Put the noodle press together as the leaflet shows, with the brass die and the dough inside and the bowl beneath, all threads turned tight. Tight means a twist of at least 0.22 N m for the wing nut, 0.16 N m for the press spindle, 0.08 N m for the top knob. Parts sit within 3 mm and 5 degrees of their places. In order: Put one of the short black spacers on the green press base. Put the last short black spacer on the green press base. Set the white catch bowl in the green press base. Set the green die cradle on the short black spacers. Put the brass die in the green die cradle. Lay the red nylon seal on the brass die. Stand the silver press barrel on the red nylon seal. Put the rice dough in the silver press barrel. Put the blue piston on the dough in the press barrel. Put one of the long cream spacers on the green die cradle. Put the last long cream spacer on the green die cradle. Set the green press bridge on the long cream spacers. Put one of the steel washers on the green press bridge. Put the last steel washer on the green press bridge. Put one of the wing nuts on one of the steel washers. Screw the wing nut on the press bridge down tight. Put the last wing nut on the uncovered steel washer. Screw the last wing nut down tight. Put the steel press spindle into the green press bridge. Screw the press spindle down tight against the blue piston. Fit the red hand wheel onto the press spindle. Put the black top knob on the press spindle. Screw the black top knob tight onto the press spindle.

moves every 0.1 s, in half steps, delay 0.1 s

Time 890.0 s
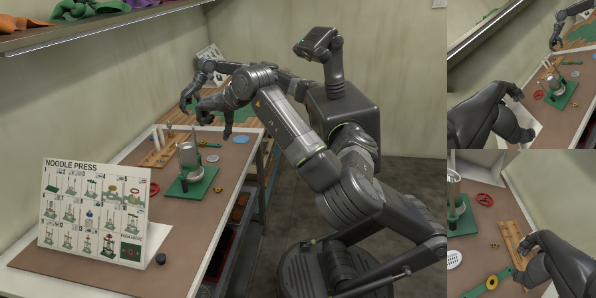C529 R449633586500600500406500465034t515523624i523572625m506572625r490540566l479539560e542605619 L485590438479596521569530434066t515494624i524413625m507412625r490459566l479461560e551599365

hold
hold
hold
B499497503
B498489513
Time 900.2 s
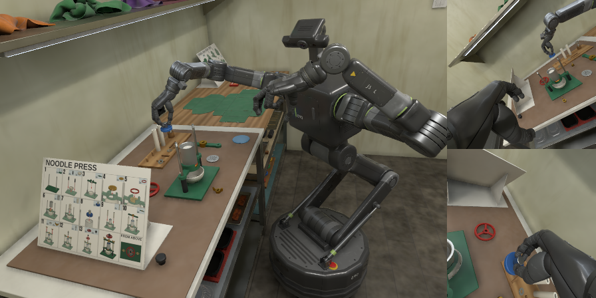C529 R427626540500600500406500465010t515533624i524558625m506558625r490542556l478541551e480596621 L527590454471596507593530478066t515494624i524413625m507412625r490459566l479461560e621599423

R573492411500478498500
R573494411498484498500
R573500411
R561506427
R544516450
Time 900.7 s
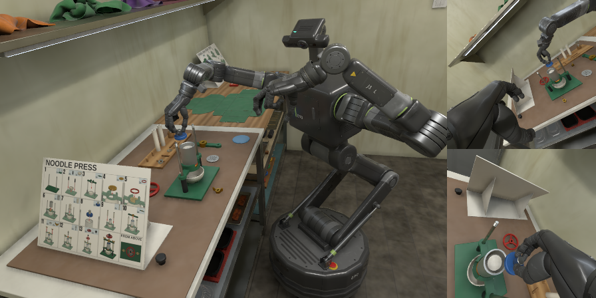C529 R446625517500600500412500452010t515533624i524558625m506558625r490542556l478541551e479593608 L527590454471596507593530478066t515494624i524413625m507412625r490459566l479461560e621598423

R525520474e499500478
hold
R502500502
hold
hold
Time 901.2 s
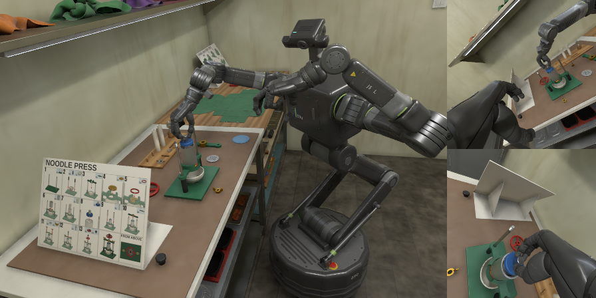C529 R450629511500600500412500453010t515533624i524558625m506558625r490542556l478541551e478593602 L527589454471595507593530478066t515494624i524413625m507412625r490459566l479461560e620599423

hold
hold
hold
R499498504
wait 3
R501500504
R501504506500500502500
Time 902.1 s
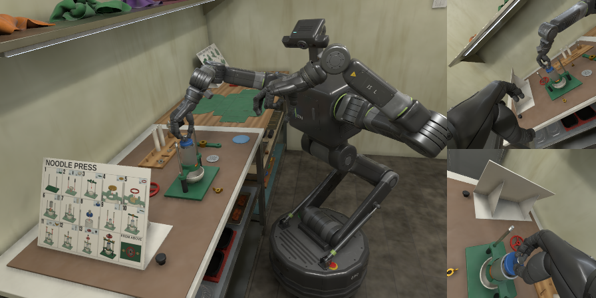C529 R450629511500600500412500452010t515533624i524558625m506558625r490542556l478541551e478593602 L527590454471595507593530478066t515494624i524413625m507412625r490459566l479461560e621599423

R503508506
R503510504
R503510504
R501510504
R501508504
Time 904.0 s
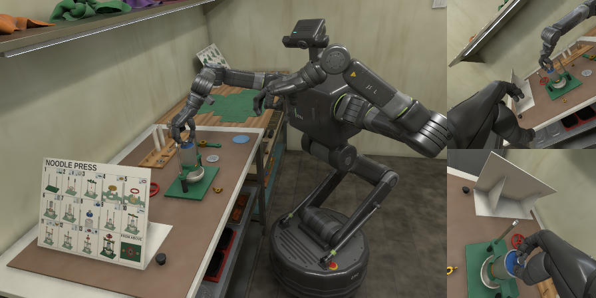C529 R450634512500600500412500453017t515530624i524562625m506562625r490541556l478541551e478596603 L527590454471595507593530478066t515494624i524413625m507412625r490459566l479461560e621599423

Ri500505500m500505500r500499507l501498506
Rl500499503
hold
Rr500500502l500500502
Rr500500502
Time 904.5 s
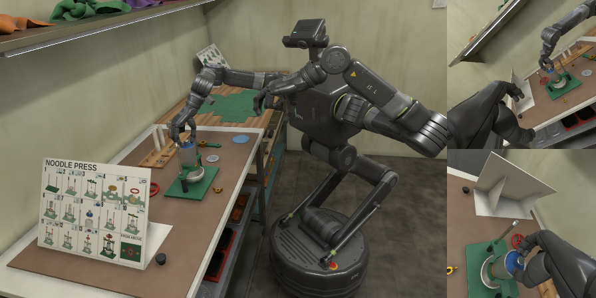C529 R450634512500600500412500452030t515524624i524569625m506569625r490540564l478540557e478596603 L527590454471595507593530478066t515494624i524413625m507412625r490459566l479461560e621599423

Rr500500502
Rl501500501
R501492504t500497500i500503500m500503500l501500501
R497474508
R485464522
R460474550500496500500
R436494575500494500500e504508562
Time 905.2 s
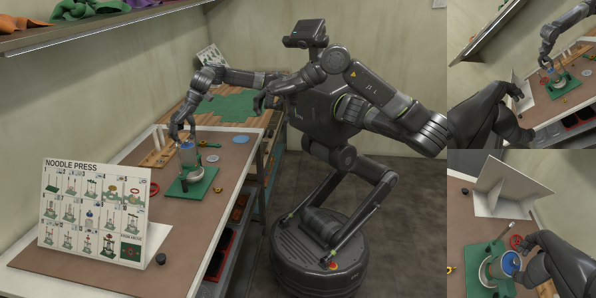C529 R449630514500600500412500452035t515522624i524572625m506572625r490540566l479540559e478595604 L527590454471595507593530478066t515494624i524413625m507412625r490459566l479461560e621599423

R425506589500492500500
R426512593500488500500
R430518590500488500500
R430518590498488500500
R434518594500488500500
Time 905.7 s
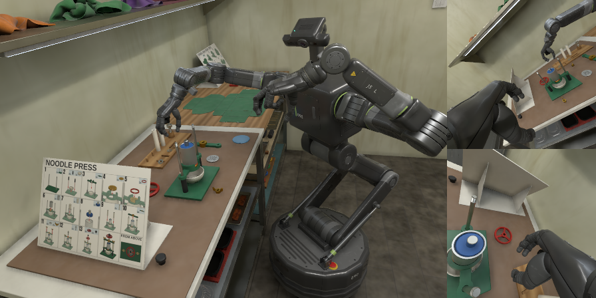C529 R431632535500600500416500445036t515522624i524572625m506572625r490540566l479540559e479600620 L527590454471595507593530478066t515494624i524413625m507412625r490459566l479461560e621598423

R441518599500488500500e513518551
R445516600500488500500
R443516599500488500500
R441518599500488500500
R443520597500490500500
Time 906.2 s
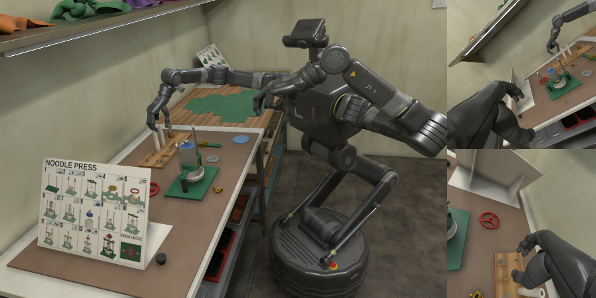C529 R414637560500600500423500436036t515522624i524572625m506572625r490540566l479540559e482606633 L527589454471596507593530478066t515494624i524413625m507412625r490459566l479461560e621599423

R443522597500492500500
R447524588500494502500e501512506
R459528568500496502500e500508502
R475526542
R490514517
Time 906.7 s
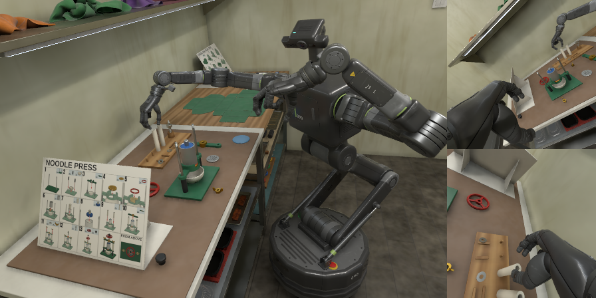C529 R400644582500600500427500431036t515522624i524572625m506572625r490540566l479540559e483610636 L527590454471596507593530478066t515494624i524413625m507412625r490459566l479461560e620599423

hold
R502496500
hold
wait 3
R504496497
hold
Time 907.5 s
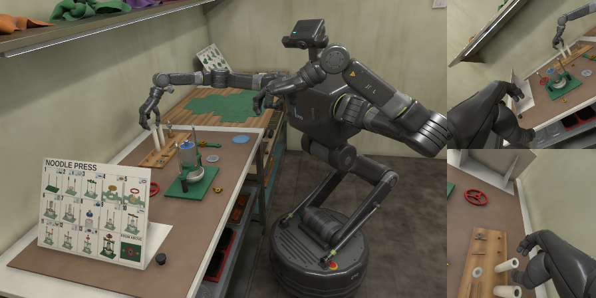C529 R398646585500600500427500431036t515522624i524572625m506572625r490540566l479540559e483610636 L527590454471596507593530478066t515494624i524413625m507412625r490459566l479461560e620599423

hold
hold
R502516502
R502536502
R502546502
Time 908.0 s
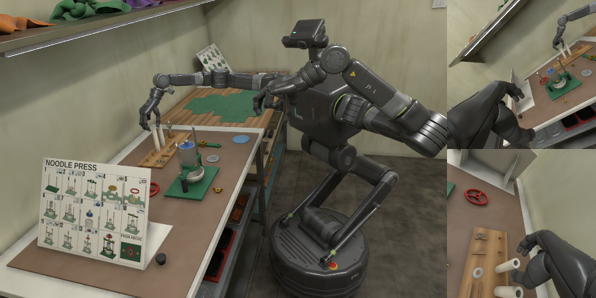C529 R398648584500600500427500431036t515522624i524572625m506572625r490540566l479540559e483611636 L527589454471596507593530478066t515494624i524413625m507412625r490459566l479461560e620599423

R502538502
R502522502
hold
hold
Rt500503500i500498500m500498500
Rt500505500i500496500m500495500
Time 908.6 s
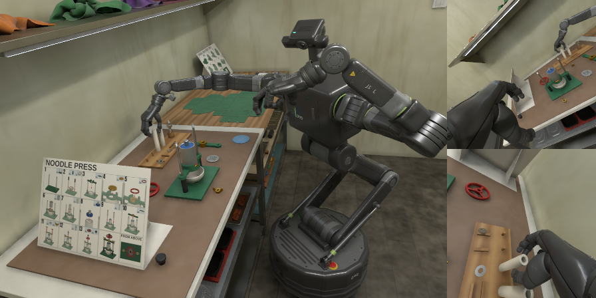C529 R398655584500600500427500431036t515522624i524572625m506572625r490540566l479540559e483614637 L527589454471596507593530478066t515494624i524413625m507412625r490459566l479461560e620599423

R502498500i500496500
Rt500504500i500496500m500495500
Rt500503500i500496500m500495500
Rt500503500i500496500m500495500
Rt500503500i500495500m500495500
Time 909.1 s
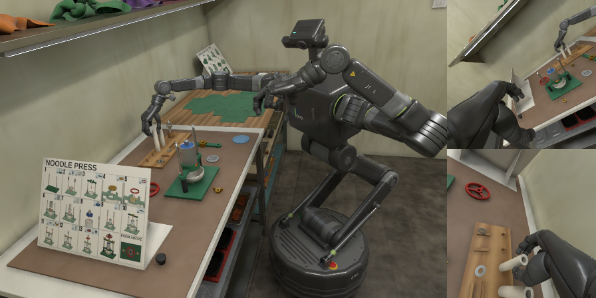C529 R398655584500600500427500431023t515527624i524566625m506565625r490540566l479540559e483614637 L527589454471596507593530478066t515494624i524413625m507412625r490459566l479461560e620599423

Rt500504500i500495500m500495500
Rt500504500i500495500m500495500
Rt500499500i500495500m500498500
Rt500504499i499499499m500499499
Rt501511497i499497499m500497498r500500498l500500499
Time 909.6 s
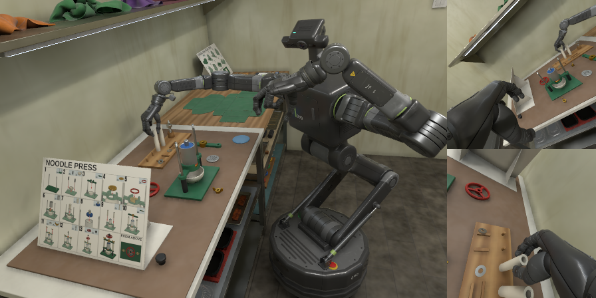C529 R398655584500600500427500431016t515529625i524560626m506559626r490540566l479540559e483614637 L527589454471596507593530478066t515494624i524413625m507412625r490459566l479461560e620599423

Rt501516495i499496498m500495497r500500497l500500497
Rt501511497m500496498
Ri499494498m500494498r500500497l501501498
Rr500500497l501501498
Rl501501498
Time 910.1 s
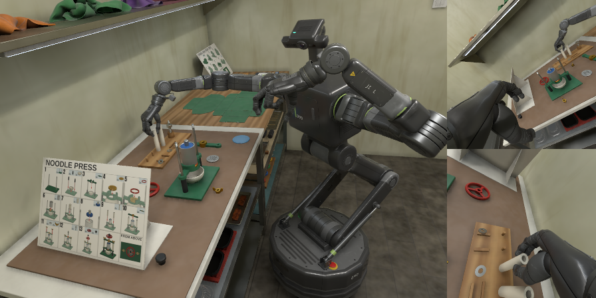C529 R398655584500600500427500431014t515532624i524561625m506560625r490540563l479540556e483614637 L527590454471596507593530478066t515494624i524413625m507412625r490459566l479461560e620599423

Rm500495498r500500497l500500498
hold
Rt500511497r500501497l500500498
R502478500i499494498m500494498
R502444500r500501498l500501498
R511420490i499493498r500501498
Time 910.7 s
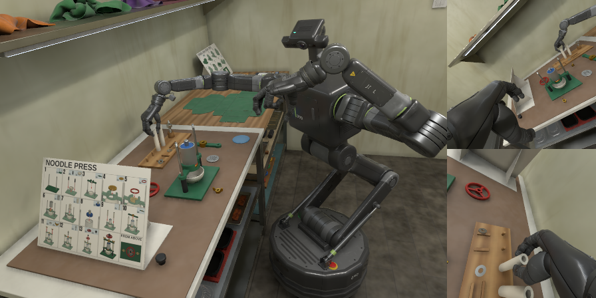C529 R398654585500600500427500431014t515531624i524561625m506559625r490541558l479541552e483614637 L527590454471596507593530478066t515494624i524413625m507412625r490459566l479461560e620599423

R527418474t501512497m499494497
R542424456500498500500r499501499e504464501
R555428444500496500500t501513496r499502499e504466501
R562426437500494500500t501514496m500494497
R564428437500492500500t501515495i498493498m500493497
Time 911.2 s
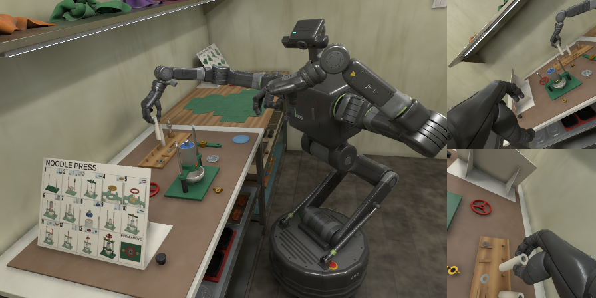C529 R406635577500600500428500430013t516531624i524560625m506559625r490542556l478542551e484606637 L527589454471596507593530478066t515494624i524413625m507412625r490459566l479461560e620599423

R564426439500490500500
R566426438500488498500
R566428438500488498500
R568430436500490500500e499466476
R568434438500490500500e498460472
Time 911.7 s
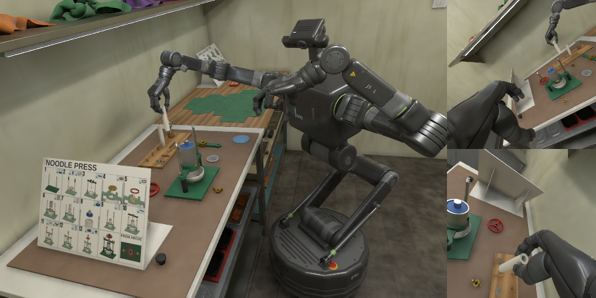C529 R422617560500600500435500424013t516532624i524561625m506559625r490543556l478542551e484599633 L527590454471596507593530478066t515494624i524413625m507412625r490459566l479461560e620599423

R572436436500490500500
R574442435500490498500
R578444433500488498500
R578452433500488500500
R580460433500490500500e501466462
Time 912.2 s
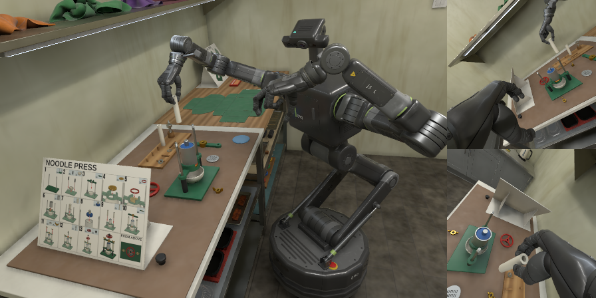C529 R441602543500600500442500419013t516532624i524561625m506559625r490543556l478542551e483591625 L527590454471596507593530478066t515494624i524413625m507412625r490459566l479461560e620599423

R569476442500492500500e502474469
R549494461498494500500e499488480
R526508480t500514496e497502490
Re498504498
R502500502
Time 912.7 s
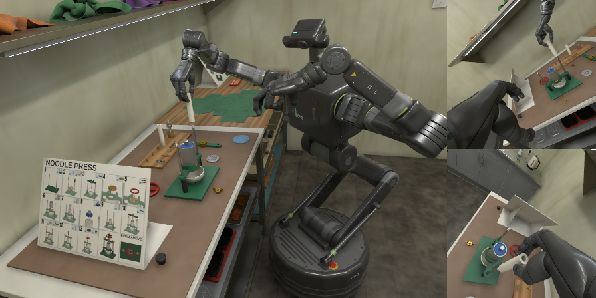C529 R456597530500600500447500415013t516532624i524561625m506559625r490543556l478542551e483586619 L527590454471595507593530478066t515494624i524413625m507412625r490459566l479461560e620599423

hold
R502498502500498500500
R500498502
hold
hold
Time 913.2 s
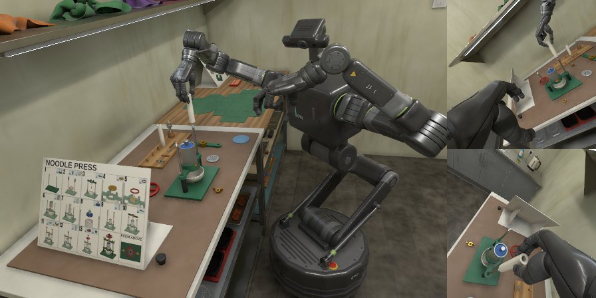C529 R456598530500600500448500415013t515532624i524560625m506559625r490543556l478542551e483586619 L527590454471595507593530478066t515494624i524413625m507412625r490459566l479461560e621599423

R501502504
R503506506498500500500
R503510506496500501500
R503510506
R501510506
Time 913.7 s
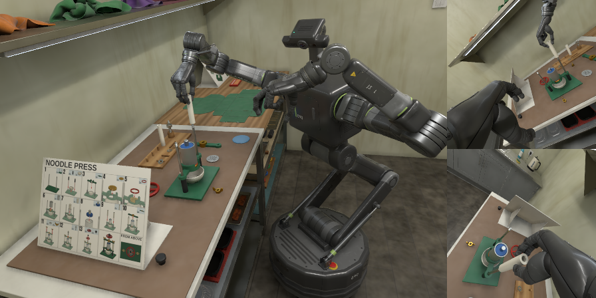C529 R456599531500600499448499415013t515532624i524560625m506559625r490543556l478542551e483587620 L527590454471595507593530478066t515494624i524413625m507412625r490459566l479461560e621599423

R501508504
R500510502
hold
R502502502
hold
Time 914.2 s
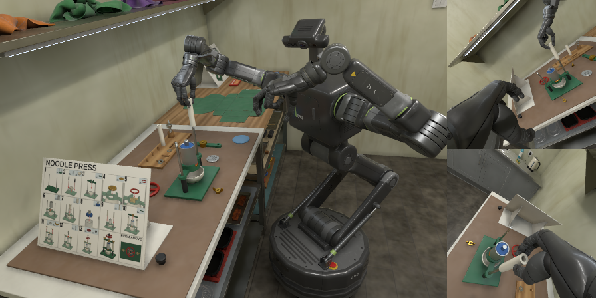C529 R456602531500600498448499415013t515532624i524560625m506559625r490543556l478542551e482589621 L527590454471595507593530478066t515494624i524413625m507412625r490459566l479461560e621599423

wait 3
R501498504
hold
R501498504
Rt499514496i499492497
hold
hold
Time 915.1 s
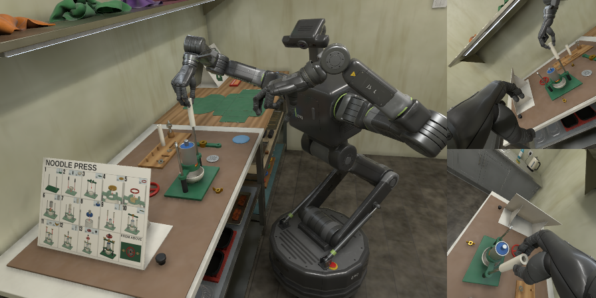C529 R456602531500600498448498415013t515532624i524560625m506559625r490543556l478542551e483589622 L527590454471595507593530478066t515494624i524413625m507412625r490459566l479461560e621599423

R502518502
R502538502
R501558504e499524522
R501570504e499524520
R501576504
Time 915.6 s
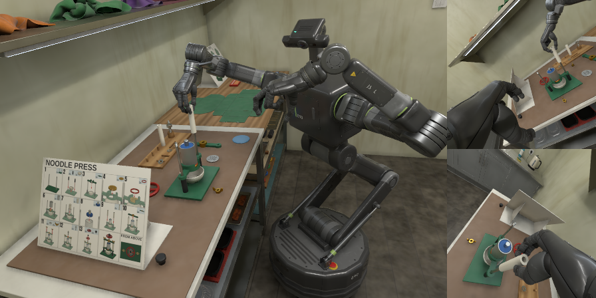C529 R455611531500600498448498415013t514531624i524559625m506559625r490543556l478542551e482592624 L527590454471595507593530478066t515494624i524413625m507412625r490459566l479461560e621598423

R502578502
R502576502t502515495
R500572502
R501558504
R503542504t501511497i498495498m500495498
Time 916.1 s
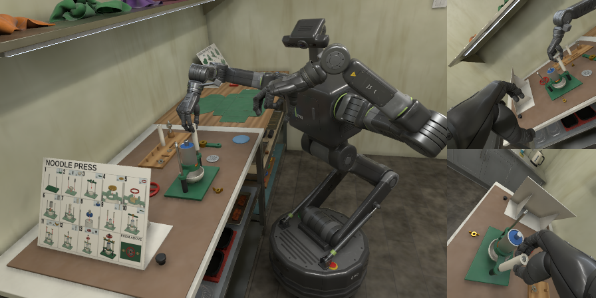C529 R455631531500600499448499415013t515532624i524560625m506559625r490543556l478542551e481601628 L527590454471595507593530478066t515494624i524413625m507412625r490459566l479461560e621599423

R502520502t500503499i499498499m500498499
Rt499499500i501500500m500501500
Rt499499500i500501500m500501500
Rt500498500i500501500m500502500
Rt500498500i500502500m500502500
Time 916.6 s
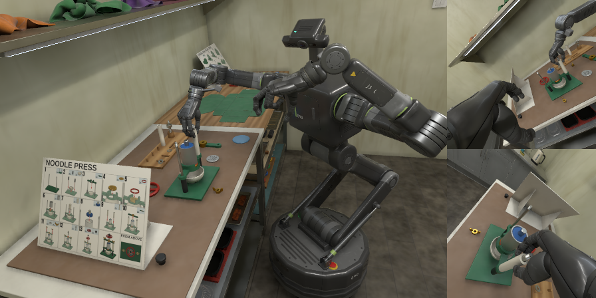C529 R456635531500600498448499415016t515530624i525562625m506561625r490543556l478542551e481604629 L527590454471595507593530478066t515494624i524413625m507412625r490459566l479461560e621599423

Rt500495500i500505500m500507500r500499501l500499501
Rt500493500i499509500m500510500l500500503
Ri499507500m500508500r500498506l500499503
Rr500499504l501498506
Rr500498507
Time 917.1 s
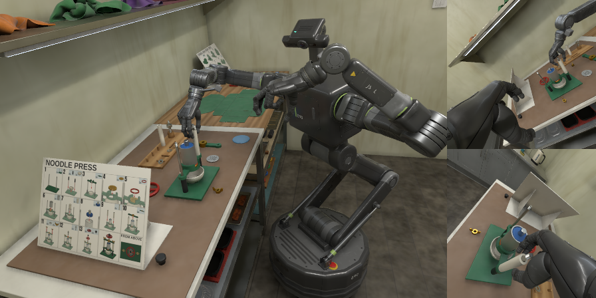C529 R456635531500600498448498415033t515523624i524571625m506571625r490541559l478541554e481604629 L527590454471595507593530478066t515494624i524413625m507412625r490459566l479461560e621599423

Rr500499505l500500503
Rl500500502
Rr500500502
hold
Rl501500501
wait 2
R501472504t500499500i500501500m500501500
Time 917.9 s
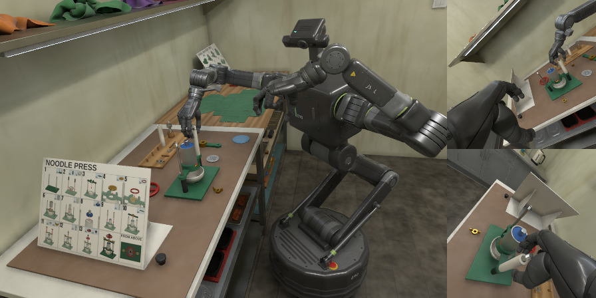C529 R456635531500600498448498415034t515522624i524571625m506572625r490540566l479539560e481604629 L527590454471595507593530478066t515494624i524413625m507412625r490459566l479461560e621599423

R495448509500502500500e504476499
R474454530500504500500i500501500e508482511
R449480553500508500500e512498529
R429502574500510500500
R425512583500510500500
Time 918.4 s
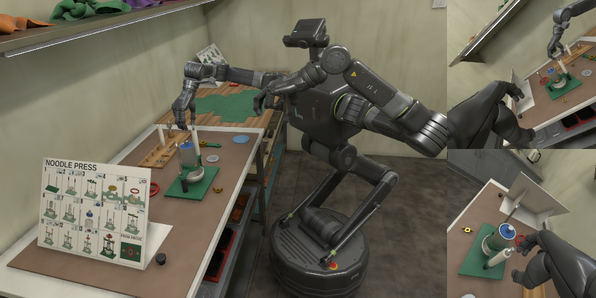C529 R448628538500600498444498417036t514522624i524572625m506572625r490540566l479539560e483601631 L527589454471595507593530478066t515494624i524413625m507412625r490459566l479461560e621598423

R425518587500510500500
R427520589502510500500
R434522592502512500500
R436522594500512500500e519514536
R438522595500510502500e516510530
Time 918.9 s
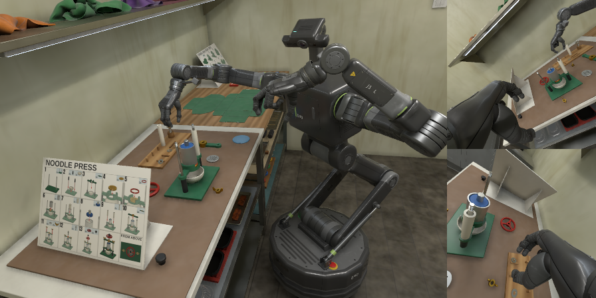C529 R429634561500600499437499423036t514521624i524572625m506572626r490540566l479539560e486606641 L527590454471596507593530478066t515494624i524413625m507412625r490459566l479461560e621598423

R438520595502510502500e513508522
R436520594502510500500
R436520590500512500500
R434524590500512500500
R439524583502510502500
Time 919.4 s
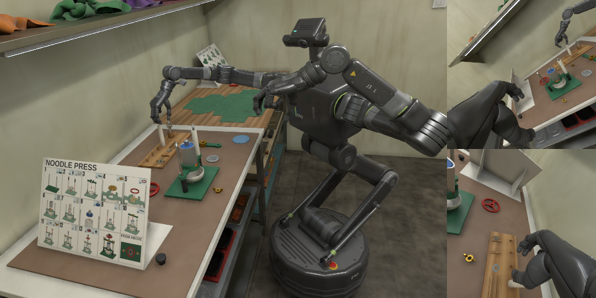C529 R412640585501600499430500429036t514521624i524572625m506572625r490540566l479539560e490609646 L527589454471595507593530478066t515494624i524413625m507412625r490459566l479461560e621598423

R452528565
R468530545
R485518522
hold
hold
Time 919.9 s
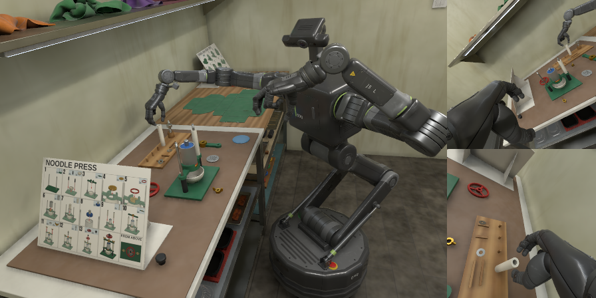C529 R402646598500600500427500431036t514521624i524572625m506572626r490540566l479539560e488612645 L527589454471596507593530478066t515494624i524413625m507412625r490459566l479461560e621598423

hold
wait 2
R502496498
R503496495
hold
R502496500
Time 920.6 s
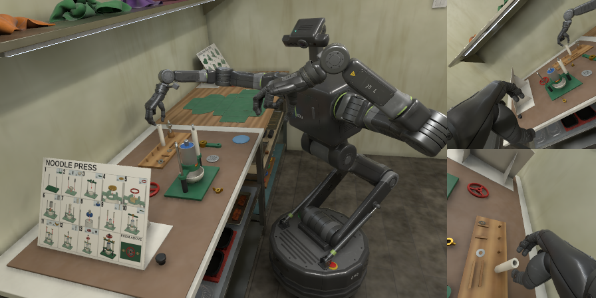C529 R402646597500600500427500431036t514521624i524572625m506572625r490540566l479539560e488612645 L527589454471596507593530478066t515494624i524413625m507412625r490459566l479461560e621598423

hold
hold
R502516502
R502536502e505506507
R502546502
R502538502
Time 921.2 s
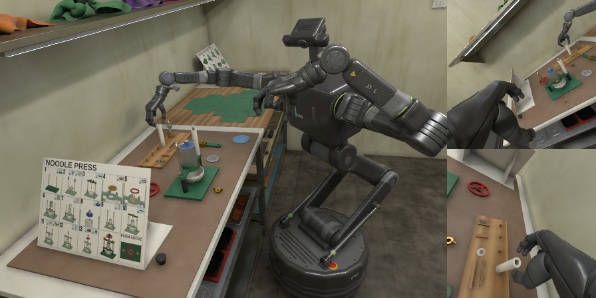C529 R402650598500600500427500431036t514521624i524572625m506573625r490540566l479539560e489613646 L527590454471596507593530478066t515494624i524413625m507412625r490459566l479461560e621598423

R502522502
hold
hold
Rt501503500i500497500m500497500
Rt501505500i500495500m500495500
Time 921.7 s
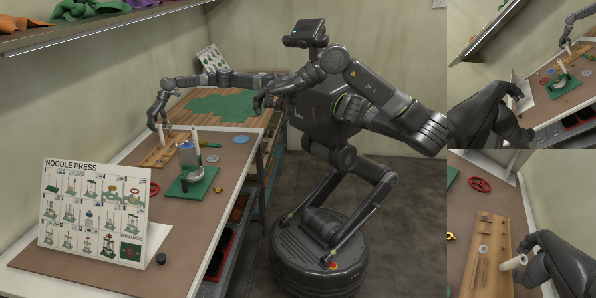C529 R402655598500600500427500431036t515522624i524572625m506572625r490540566l479539560e489614646 L527589454471596507593530478066t515494624i524413625m507412625r490459566l479461560e621598423

Rm500495500
Rt500504500i500495500m500495500
Rt500503500i500495500m500495500
Rt500503500i500495500m500495500
Rt500503500i500495500m500494500
